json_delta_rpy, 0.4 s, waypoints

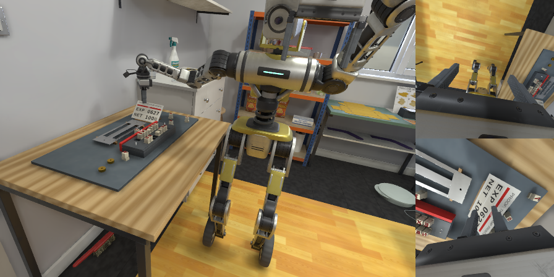R -12 -651 128, 0 0 -100, -77 -64 -1, 30. L 458 83 464, 0 0 -100, 0 -100 0, 110. Base. Camera 1000 20 491, -87 -24 -43, -31 95 9

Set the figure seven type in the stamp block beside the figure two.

{"right": {"position": {"x": -121.0, "y": -68.7, "z": -37.5}, "rotation": {"roll": -0.5, "pitch": 0.2, "yaw": -22.7}}, "left": {"position": {"x": 0.0, "y": 0.0, "z": 0.1}}, "base": {"forward": 0.2, "left": 0.0, "turn_left": 0.0}}
